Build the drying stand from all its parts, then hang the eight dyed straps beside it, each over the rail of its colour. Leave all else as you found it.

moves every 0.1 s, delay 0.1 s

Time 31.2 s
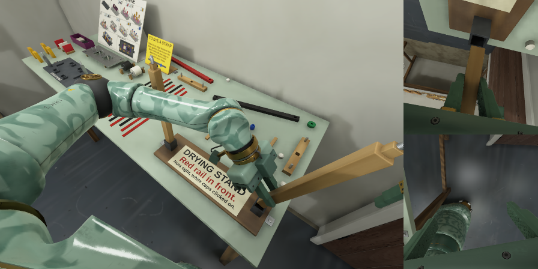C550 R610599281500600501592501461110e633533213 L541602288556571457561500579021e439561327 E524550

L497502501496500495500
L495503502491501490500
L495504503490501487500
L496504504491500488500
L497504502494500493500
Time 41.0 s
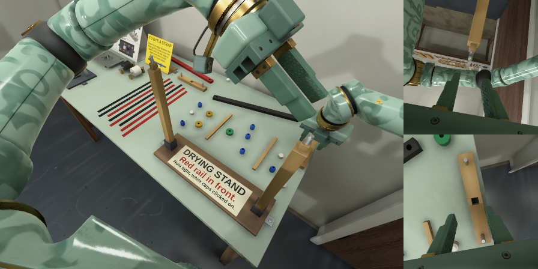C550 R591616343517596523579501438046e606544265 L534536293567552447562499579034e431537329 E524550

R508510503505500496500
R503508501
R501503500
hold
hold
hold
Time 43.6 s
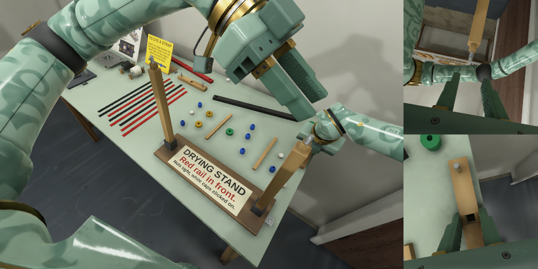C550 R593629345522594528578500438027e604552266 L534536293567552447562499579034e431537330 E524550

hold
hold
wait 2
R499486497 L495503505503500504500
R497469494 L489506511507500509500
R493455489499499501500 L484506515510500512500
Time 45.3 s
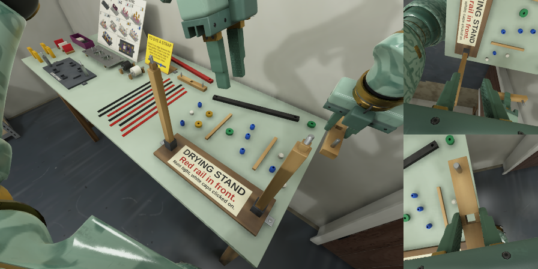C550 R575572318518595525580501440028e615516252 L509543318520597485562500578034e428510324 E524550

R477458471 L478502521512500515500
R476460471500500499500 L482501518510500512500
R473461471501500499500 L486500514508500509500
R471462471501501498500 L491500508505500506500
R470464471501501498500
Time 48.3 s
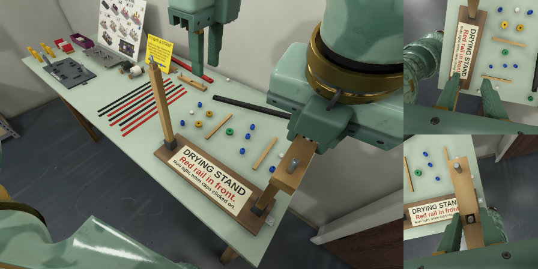C550 R536549290522594527579499438028e594495259 L500543327499600500562500578034e429502320 E524550

R500506498
hold
hold
hold
R500500499500500500519
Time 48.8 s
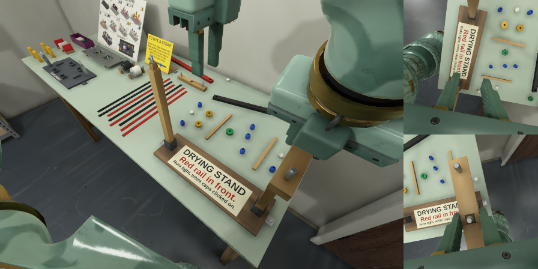C550 R536551290522593529579500438028e594495259 L500543327499600500562500578034e429502320 E524550

hold
R500499499
hold
R500498499
R499490498
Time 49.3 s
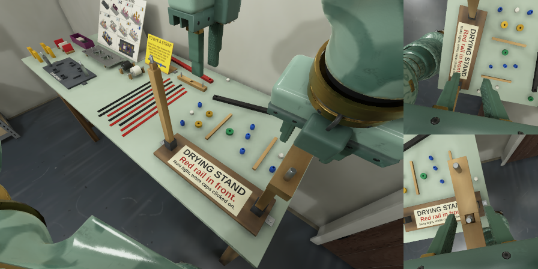C550 R536551290522593529579500438047e594495259 L500543327499600500562500578034e429502320 E524550

R498481497
R498474497500500501500
R499471498
R498474498
R497480497500500499500
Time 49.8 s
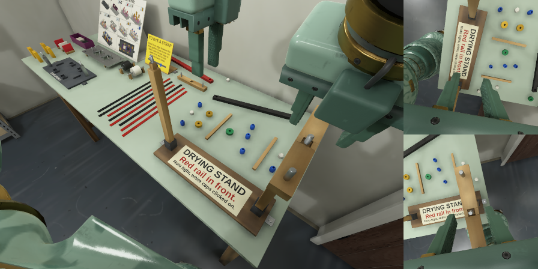C550 R535538288521593529579501438047e593488254 L500543327499600500562500578034e429502320 E524550

R498489498
R499496499
hold
hold
hold
B501504496
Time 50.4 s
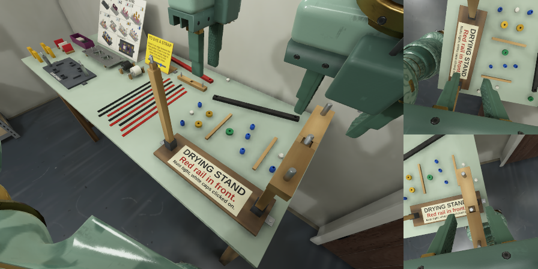C550 R535535288522593529579501438047e592487253 L500543327499600500562500578034e429502320 E524550

B502512490
B503521483
B504529477
B506537471
B507543465
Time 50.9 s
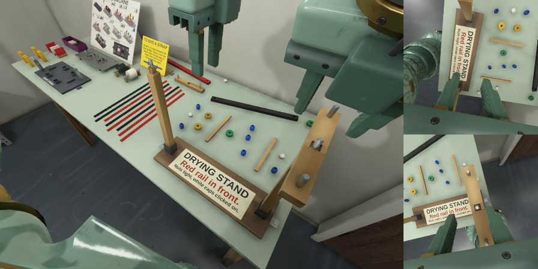C550 R535535288522593529579501438047e591487253 L500543327499600500562500578034e428502323 E524550

B508548460
B509553456
B510556453
B511559451
B511560451
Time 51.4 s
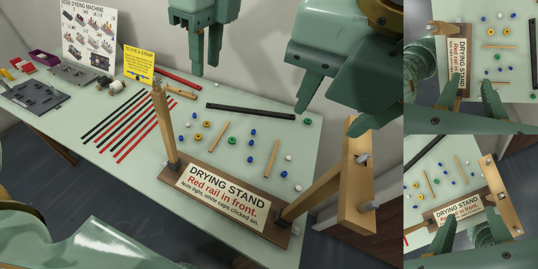C550 R535535288522593529579501438047e590487253 L500543327499600500562500578034e428502324 E524550

B510559451
B510557452
B510555455
B509551458
B508546462
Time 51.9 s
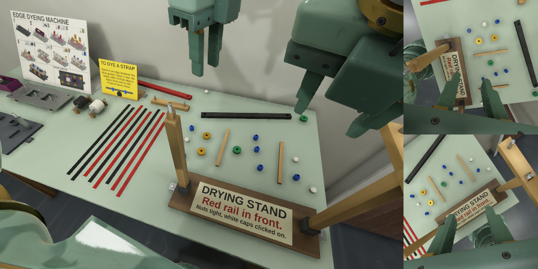C550 R535535288522593529579501438047e591487253 L500543327499600500562500578034e428502323 E524550

B506540467
B505533473
B504525479
B503517486
B501509493
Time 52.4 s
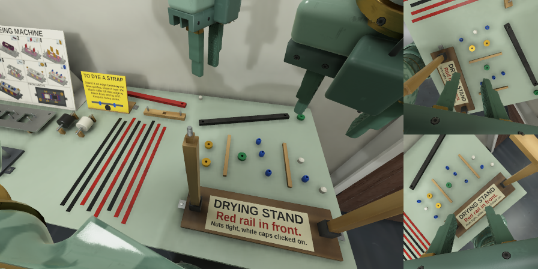C550 R535535288522593529579500438047e593487253 L500543327499600500562500578034e429502320 E524550

hold
hold
hold
hold
hold
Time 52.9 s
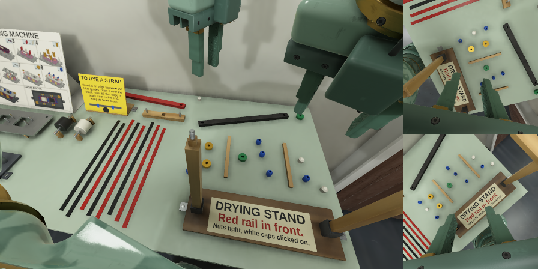C550 R535535288522593529579501438047e592487253 L500543327499600500562500578034e429502320 E524550

hold
hold
hold
L499501501
L493511507500497500500
L487522515499494501512
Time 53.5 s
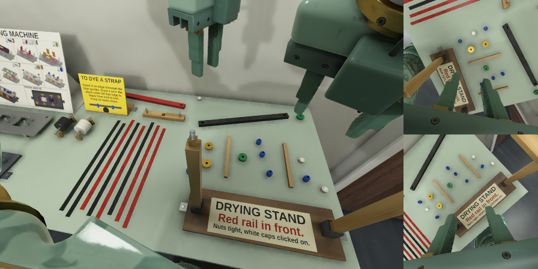C550 R535535288522593529579501438047e592487253 L499546328499600500561500579034e427503321 E524550

L483529523498493501500
L483532528499493500500
L482534530500492500500
L481534530500492500500
L480535530499493500500
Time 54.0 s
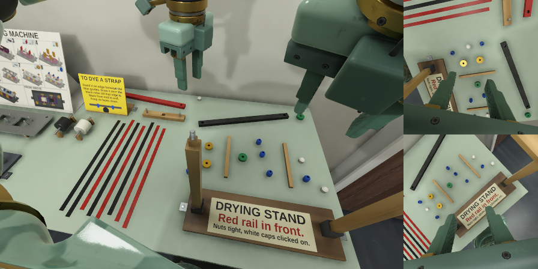C550 R535535288522593529579501438047e592487253 L489563343499600498549503587046e420514323 E524550

L480535530500493500500
L480535529500492500500
L480535529500492500500
L479535528501492500500
L478535528501493500500
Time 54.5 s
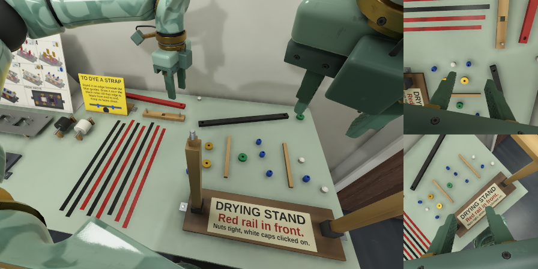C550 R535535288522593529579501438047e592487253 L477583359499600497535503593046e415525324 E524550

L478535528501493500500
L478535527501492500500
L478535526502492500500
L478536526502492500500
L478537525502493500500
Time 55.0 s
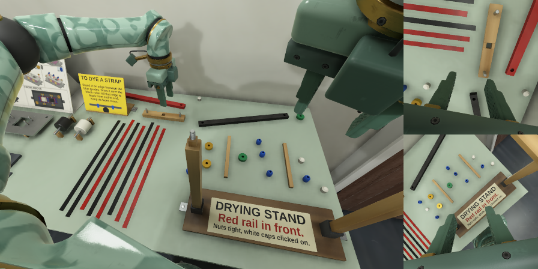C550 R535535288522593529579501438047e592487253 L464604374499600498521502598046e414535324 E524550

L480537522502494500500
L486534515502495500500
L493527508502497499500
L498514503
L500504501
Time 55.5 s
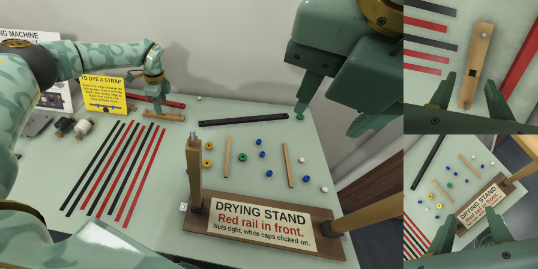C550 R535535288522593529579501438047e592487253 L457620381500600500514500599046e415544325 E524550

hold
hold
hold
hold
L500512500501499501500
L500525501
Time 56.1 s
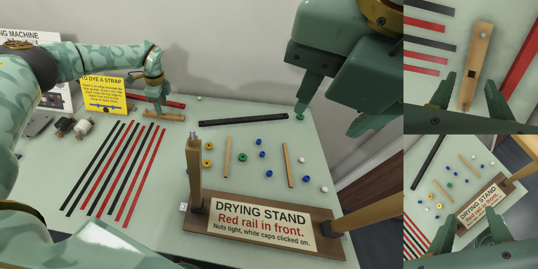C550 R535535288522593529579501438047e592487253 L457622381499600501513499599046e416545325 E524550

L501525501
L500517500
L500509500
L500504499
L500501500
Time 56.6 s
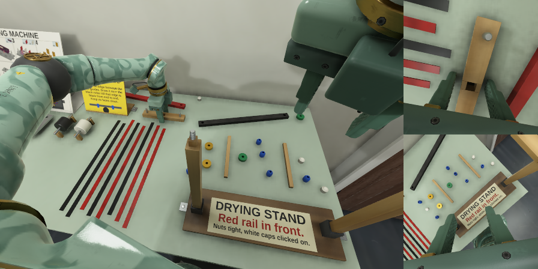C550 R535535288522593529579501438047e592487253 L457631382499600501513499599046e419550325 E524550

L500501500500500500460
L500501500500500500460
L500501500501500500460
L500501500501500500490
L500501500500500500490
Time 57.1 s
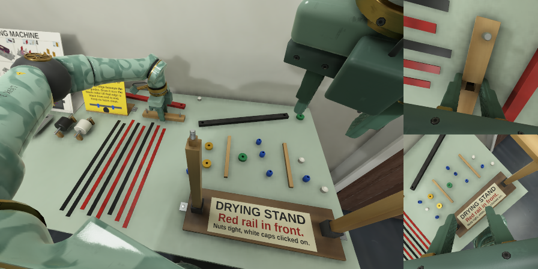C550 R535535288522593529579501438047e592487253 L457631382499600501513499599027e418550325 E524550

L500501500500500500490
hold
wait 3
R510494504498500502500 L502486498
R521488509495501503500 L506471494500502499500
R530485510492501505500 L513460486500507499500e489476499
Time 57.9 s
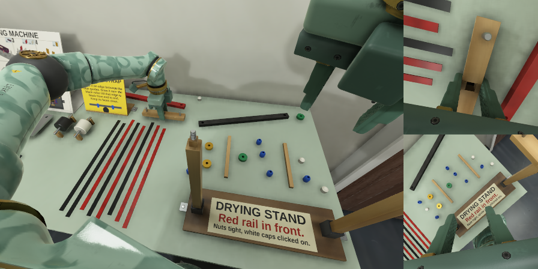C550 R539532290520595526578500438047e596487251 L458625380500600501515499599027e416546325 E524550

R534484510491500506500 L518458480499511499500e490474498
R537484511491500506500 L521459475498513499500
R537485511491500506500 L523461472498514499500
R537486509492500507500 L524462470498516498500
R536486508492500507500 L524464468498516498500
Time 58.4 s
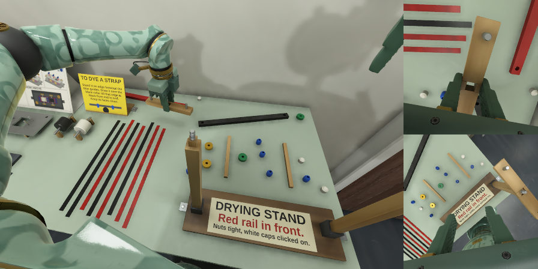C550 R557525296509599510578499438047e603488244 L469605369502600500536499593027e413536324 E524550

R531488507494500506500 L524465467498516499500
R524492505495500505500 L524466467498516500500
R513496502 L523466466499516499500
L523466465499517499500
R499499499 L522466465499517499500
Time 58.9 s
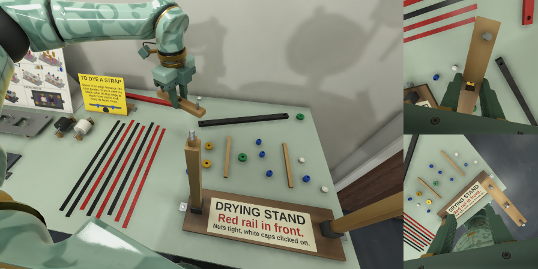C550 R569520299500600500579500438047e606488241 L483584350503600498565500576027e414526324 E524550

L522466465499517500500
L522467464500517500500
L521467464500517499500
L519467463500516499500
L518468462500516500500e516478498
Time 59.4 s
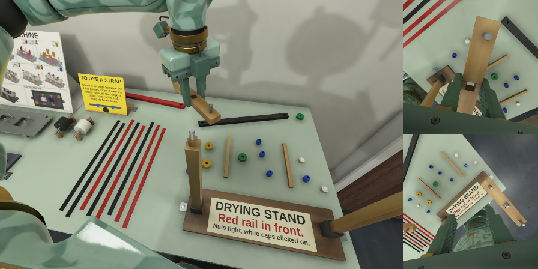C550 R569520299501600501579500438047e606488241 L495566331503600497585499553027e421516324 E524550

L517468462500517500500e518475496
L516468462500517500500e519478496
L514469460501517500500
L512470459501518500500
L508472458501518500500
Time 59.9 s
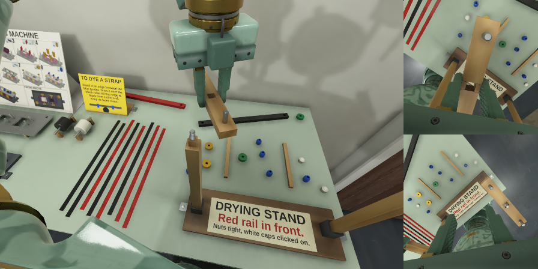C550 R569520299501600501579500438047e606488241 L504549310502600498598498522027e432503322 E524550

L503475457501518500500
L497479457501518501500
L493484459500517502500
L492494468500513502500
L493502478500509501500
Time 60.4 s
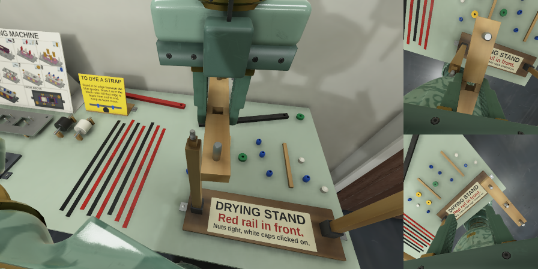C550 R569520299501600501579500438047e606488241 L503540288499600501600501491027e438495318 E524550

L496504489
hold
L500499500500501500500
hold
hold
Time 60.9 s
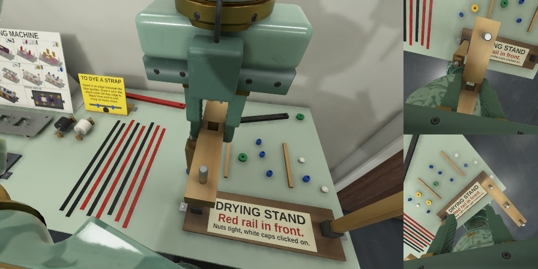C550 R569520299501600501579500438047e606488241 L503541285499600500599501486027e439495318 E524550

L488505508495499506500
L478511515490499512500
L483511512489499513500
L494509504492500511500
L501507499496501507500
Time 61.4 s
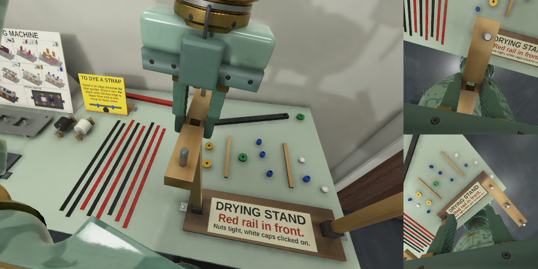C550 R569520299501600501579500438047e606488241 L496546290482597485598516486027e437499320 E524550

L502506499
L501506501
L500506501
L500505499
L500504499502500498500
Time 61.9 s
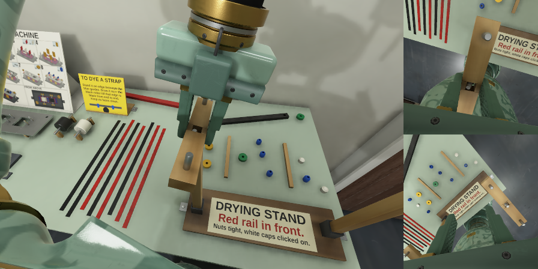C550 R569520299501600501579500438047e606488241 L497549290480597484597518485027e439501322 E524550

L500504499505500493500
L499503499508499488500
L499503499509499486500
L499504499508500488500
L499505499505500493500
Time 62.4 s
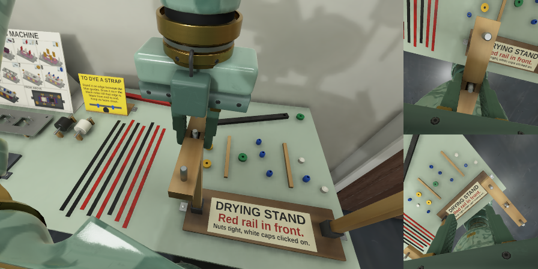C550 R569520299501600501579500438047e606488241 L497552290499600498599501487027e432503322 E524550

L498505499
L499503499
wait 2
L499501499
L499500499
hold
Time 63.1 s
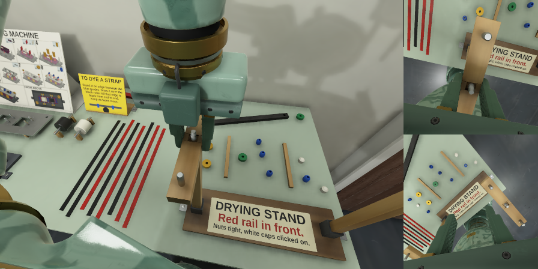C550 R569520299501600501579500438047e606488241 L496552289501600500599499488027e430503322 E524550

L500500500500500500519
hold
hold
hold
L500497499
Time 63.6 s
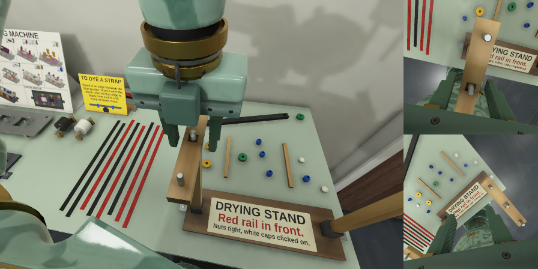C550 R569520299501600501579500438047e606488241 L496552290501600500599499488046e431503322 E524550

L501485501
L504472504500497500500
L516471511499491500500
L528479519499487499500
L536495523499484499500
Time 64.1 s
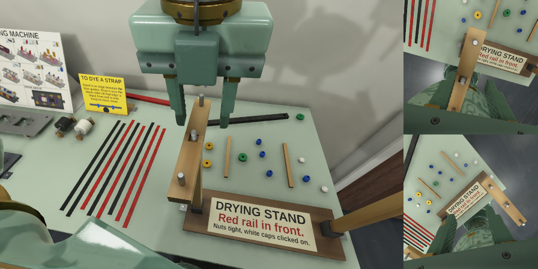C550 R569520299501600501579500438047e606488241 L503541295502600499600498499046e434498320 E524550

L538511524498483499500
L534525524498483500500
L528534524499483500500
L522539525500484500500
L517542524500485500500
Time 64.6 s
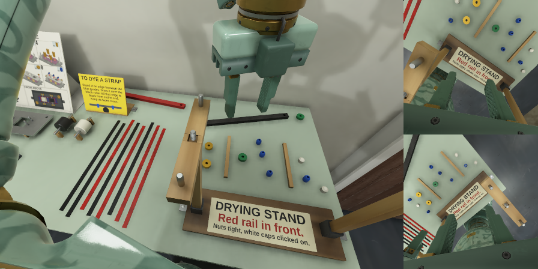C550 R569520299501600501579500438047e606488241 L519555309502600497595499530046e447506324 E524550

L514544523500486500500
L513545523500486501500
L512546522500486501500
L511547521500486500500
L509547521500486500500
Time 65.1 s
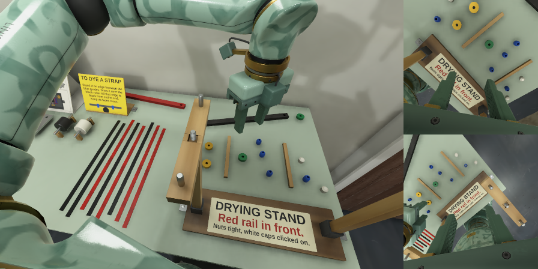C550 R569520299501600501579500438047e606488241 L526579322501600496584501555046e453520328 E524550

L508547520500486500500
L508548518501486500500
L508549516502487501500
L509550513502488501500
L508550508503489500500
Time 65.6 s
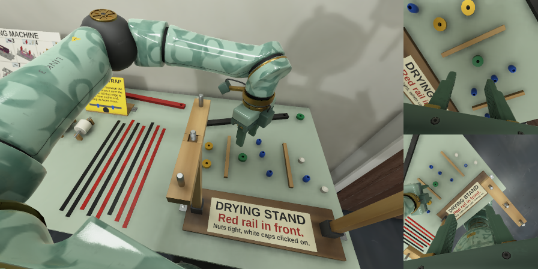C550 R569520299501600501579500438047e606488241 L531605332500600497567502574046e459537329 E524550

L505543504503492500500
L503533500502495500500e508516497
L502518499e505508498
L501505499
hold
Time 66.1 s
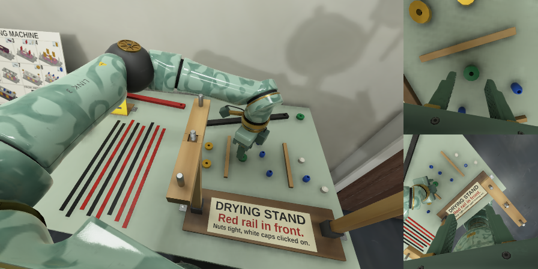C550 R569520299501600501579500438047e606488241 L532620333500600500561500579046e463545328 E524550

hold
L500511499502500499500
L500522499503500499500
L500524499
L500519500
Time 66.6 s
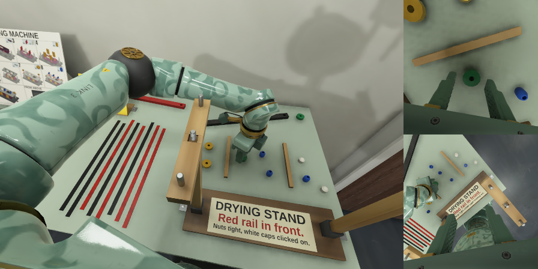C550 R569520299501600501579500438047e606488241 L533627333500600503561498579046e463549327 E524550

L500512499
L500506499
hold
L500502500501500500460
L500502500501500500460
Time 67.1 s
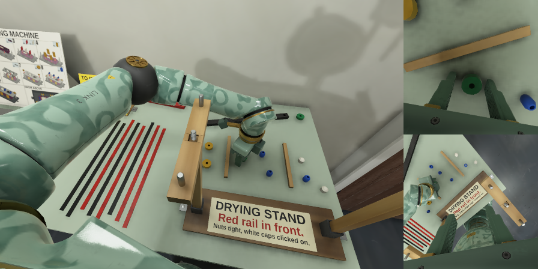C550 R569520299501600501579500438047e606488241 L533630333500600502561498579046e464551327 E524550

L501501502501500499467
hold
hold
hold
L499486501
L497470502500500499500
